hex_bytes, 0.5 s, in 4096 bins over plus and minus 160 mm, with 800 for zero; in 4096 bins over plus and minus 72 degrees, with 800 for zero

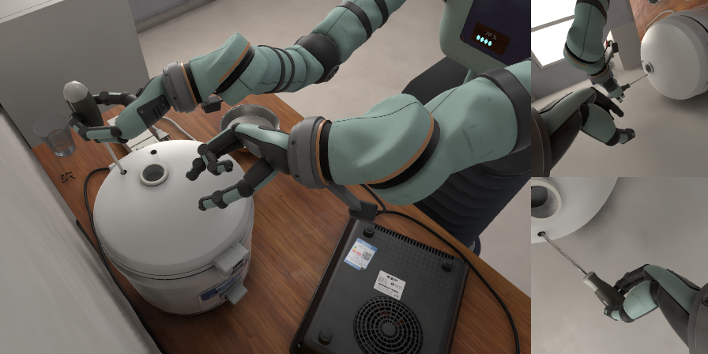R -232 384 390, -94 11 32, -31 11 -94, 23, tips 12 20 105, 20 56 106, 5 56 105. L -65 351 247, -81 47 -36, 41 0 -91, 15, tips 13 -20 104, 13 -59 105, 5 -37 62. Camera 778, 1 80 59, 100 -1 0

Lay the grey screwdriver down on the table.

8167707BD5C87B8802E518008008008008008008008008008007F97FD800800800D00800800800800800800800800800
